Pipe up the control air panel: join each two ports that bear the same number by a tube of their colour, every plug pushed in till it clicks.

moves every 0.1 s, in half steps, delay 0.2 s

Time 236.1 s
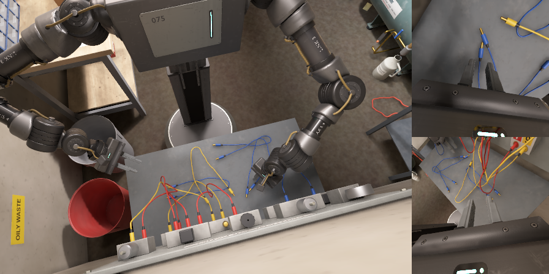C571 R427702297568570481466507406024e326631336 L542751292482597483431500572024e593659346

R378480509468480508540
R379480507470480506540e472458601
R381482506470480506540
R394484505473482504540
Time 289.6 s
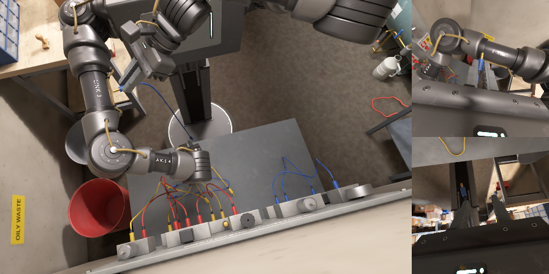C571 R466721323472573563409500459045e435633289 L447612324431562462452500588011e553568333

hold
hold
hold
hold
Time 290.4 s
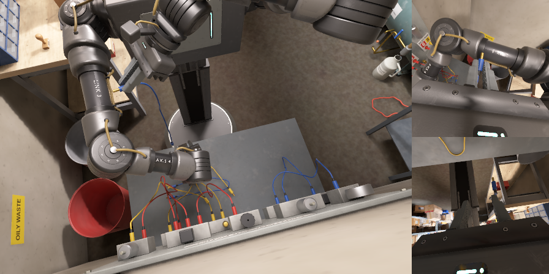C571 R466721323472573563409500459045e435633289 L447612324431562462452500588011e553568333

hold
hold
hold
hold
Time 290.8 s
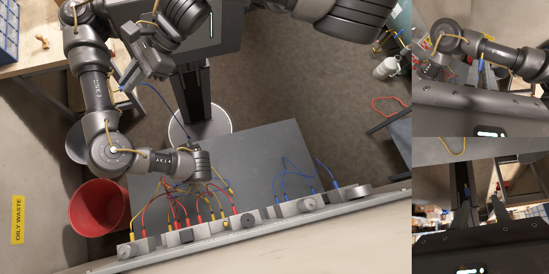C571 R466721323472573563409500459045e435633289 L447612324431562462452500588011e553568333

hold
hold
hold
hold
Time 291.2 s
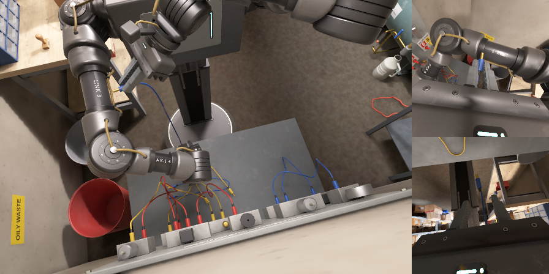C571 R466721323472573563409500459045e435633289 L447612324431562462452500588011e553568333

hold
hold
hold
hold
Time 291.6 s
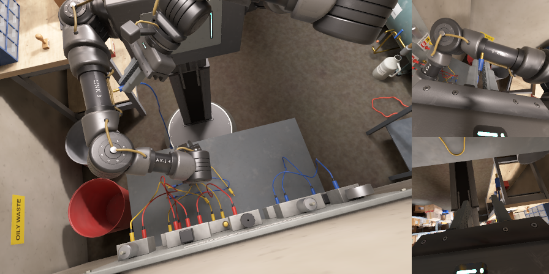C571 R466721323472573563409500459045e435633289 L447612324431562462452500588011e553568333

hold
hold
hold
hold
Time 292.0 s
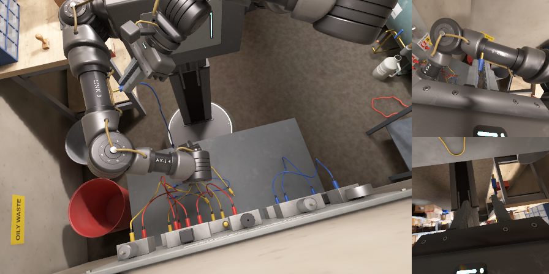C571 R466721323472573563409500459045e435633289 L447612324431562462452500588011e553568333

hold
hold
hold
hold
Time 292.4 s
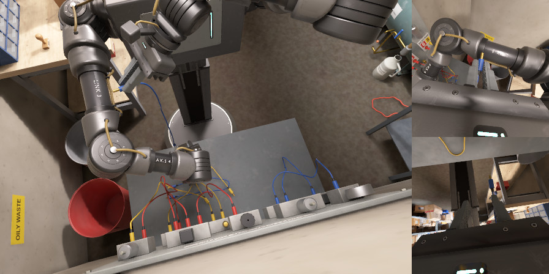C571 R466721323472573563409500459045e435633289 L447612324431562462452500588011e553568333

hold
hold
hold
hold
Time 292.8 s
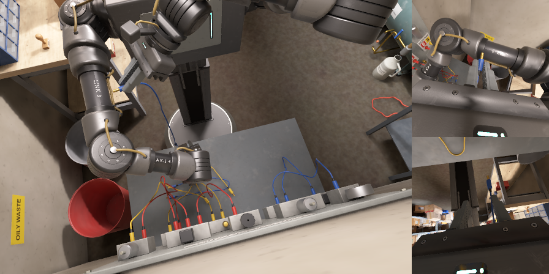C571 R466721323472573563409500459045e435633289 L447612324431562462452500588011e553568333

hold
hold
hold
hold
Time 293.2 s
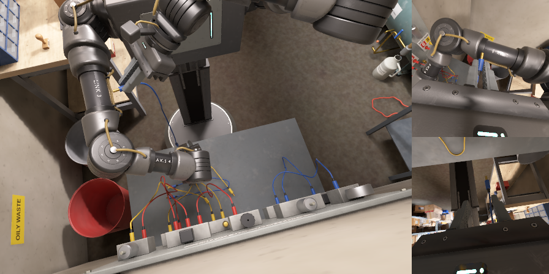C571 R466721323472573563409500459045e435633289 L447612324431562462452500588011e553568333

hold
hold
hold
hold
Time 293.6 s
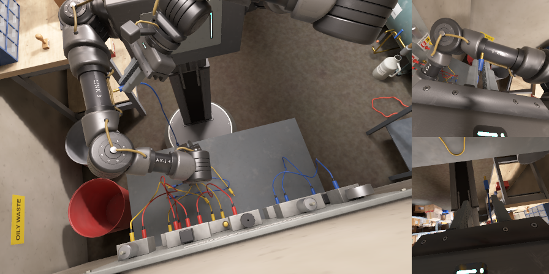C571 R466721323472573563409500459045e435633289 L447612324431562462452500588011e553568333

hold
hold
hold
hold
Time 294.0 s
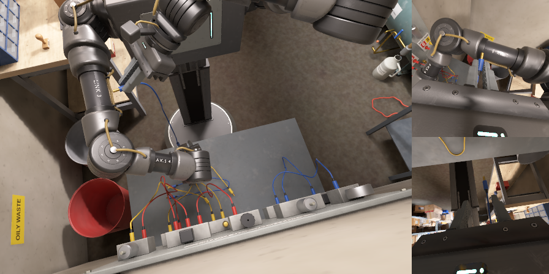C571 R466721323472573563409500459045e435633289 L447612324431562462452500588011e553568333

hold
hold
hold
hold
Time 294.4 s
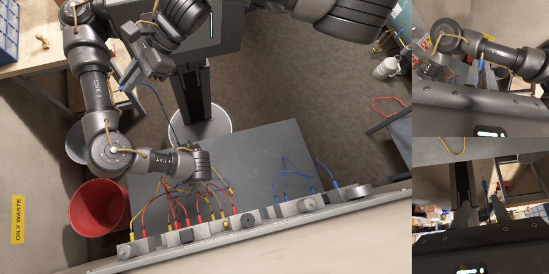C571 R466721323472573563409500459045e435633289 L447612324431562462452500588011e553568333

hold
hold
R489524502505500503500
R477546506508500505500
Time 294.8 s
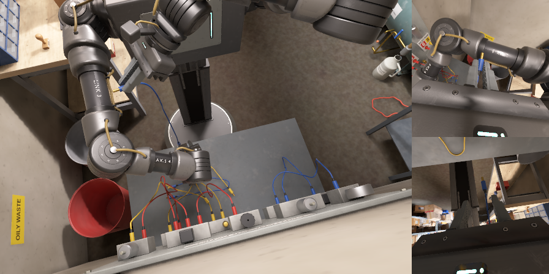C571 R466721323472573563409500459045e435633289 L447612324431562462452500588011e553568333

R472558518e502542508
R475552527506500502500e493538507
R481540529
R486530525
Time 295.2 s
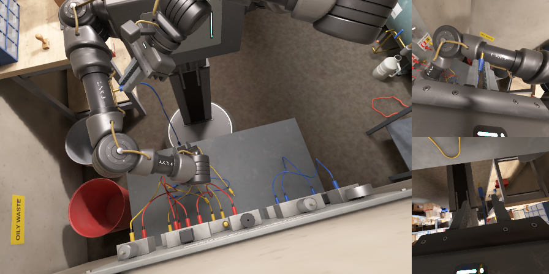C571 R462728325471570565409500459045e436638290 L447612324431562462452500588011e553568333

R493516515
hold
hold
R500500500500500500460
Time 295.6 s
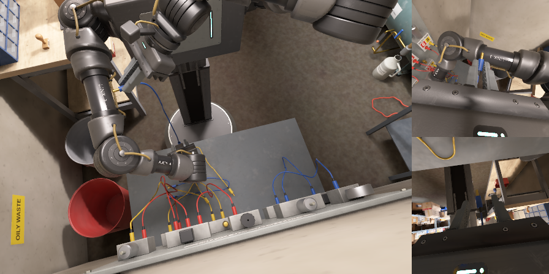C571 R459734329471569567409500459045e434644291 L447612324431562462452500588011e553568333

R500500500500500500460
R500500500500500500460
R500498500500500500470
hold
